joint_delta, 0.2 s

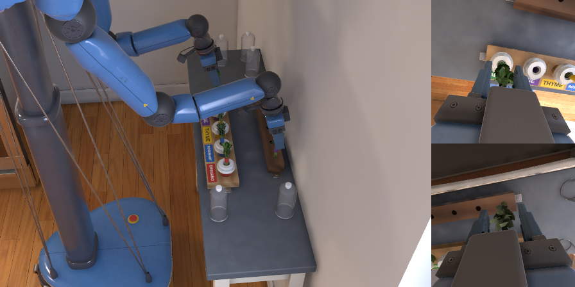R joints -11 23 77 -2 -88 11, 613 -122 978, 21 0 -98, 0 -100 0, 54. L joints -4 -7 115 -1 -92 4, 448 194 982, 28 0 -96, 0 -100 0, 40. Torso joints 834. Base. Camera 309 -1296 2147, 7 71 -71, 100 -9 0

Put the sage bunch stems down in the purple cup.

R500500500500500500478 L500500500500500500514 B500500500
